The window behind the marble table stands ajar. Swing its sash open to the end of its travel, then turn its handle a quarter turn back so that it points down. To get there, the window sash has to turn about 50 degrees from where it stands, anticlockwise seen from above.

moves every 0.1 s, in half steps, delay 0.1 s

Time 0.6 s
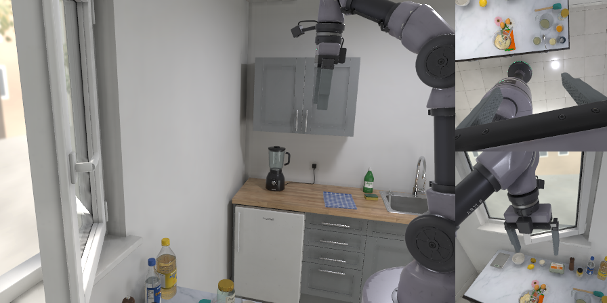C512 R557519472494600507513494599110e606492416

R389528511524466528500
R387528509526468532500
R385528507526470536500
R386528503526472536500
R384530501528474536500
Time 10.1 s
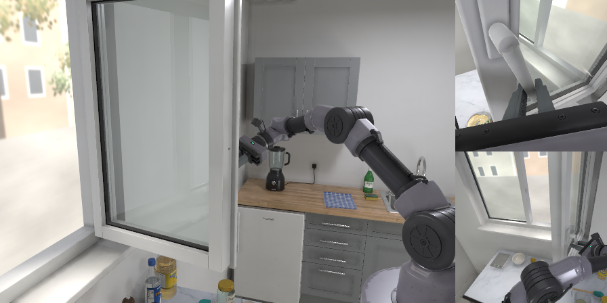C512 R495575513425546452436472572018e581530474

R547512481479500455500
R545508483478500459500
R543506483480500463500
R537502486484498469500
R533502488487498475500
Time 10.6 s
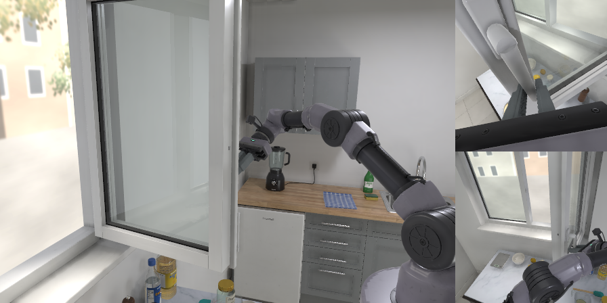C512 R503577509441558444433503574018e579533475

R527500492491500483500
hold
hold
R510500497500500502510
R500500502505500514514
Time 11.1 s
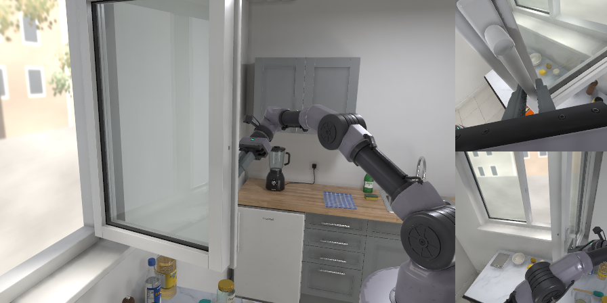C512 R504577509445560442433509574019e578535476

R498500504503500510500
hold
hold
R504502500498500500540
R519502511500500500540
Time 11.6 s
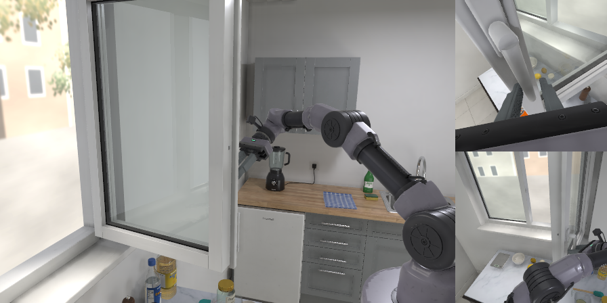C512 R503577509440558445433501574033e579533476

R536506528500500500540
R552514541500500500537
R566518542
R575516527
R577512513
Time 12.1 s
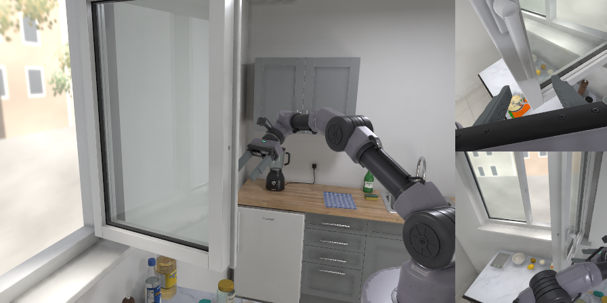C512 R514580517440558445433501574086e584537480

R564510502
R546508497
R524504497
hold
hold
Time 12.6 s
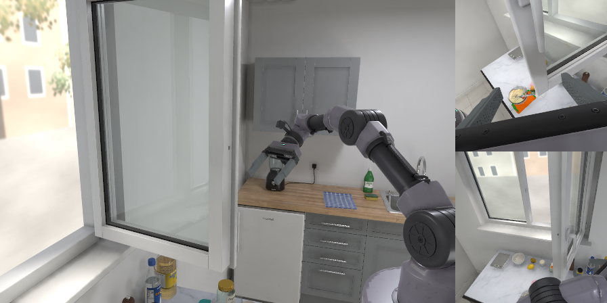C512 R529582519440558445433501574110e592533480

hold
hold
hold
hold
hold
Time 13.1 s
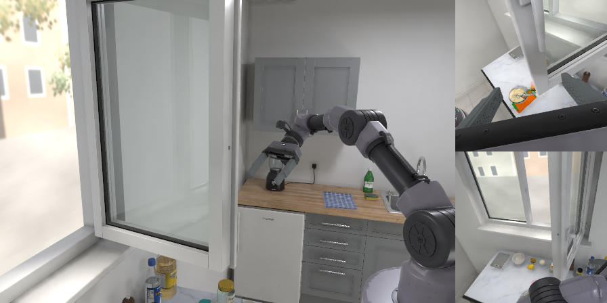C512 R529582519440558445433501574110e591533480

hold
hold
hold
hold
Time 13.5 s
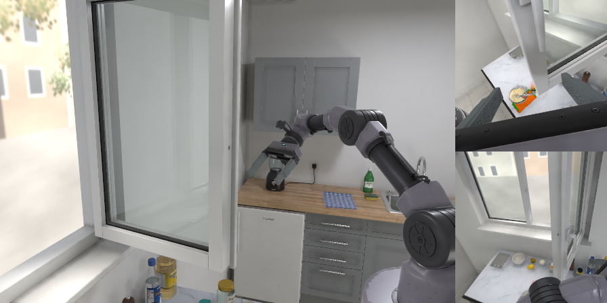C512 R529582519440558445433501574110e591533480

hold
hold
hold
hold
hold
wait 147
done
